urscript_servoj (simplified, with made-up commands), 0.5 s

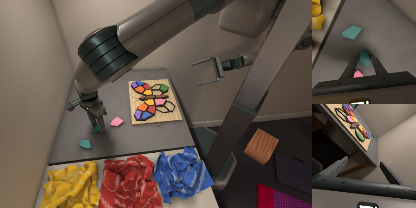R joints -46 23 -25 116 118 -1 13, 233 -85 57, 74 54 -41, 65 -39 66, 128. L joints 33 73 -77 87 73 -48 -71, 402 591 6, 0 0 -100, 100 1 0, 53. Torso joints 927. Base. Camera -126 853 691, 42 -59 -69, -78 -62 5
right: servoj([-0.8021, 0.4038, -0.4373, 2.0169, 2.0521, -0.0244, 0.2185])
right: rq_move(0)
left: servoj([0.5733, 1.2657, -1.3483, 1.5141, 1.2752, -0.8311, -1.2343])
left: rq_move(149)
set_torso([0.927])
set_base([0.000, 0.000, 0.0000])

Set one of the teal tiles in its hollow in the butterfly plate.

left: servoj([0.5813, 1.2838, -1.3431, 1.5407, 1.2787, -0.8468, -1.2289])
left: rq_move(187)
set_base([0.000, 0.000, -0.0003])
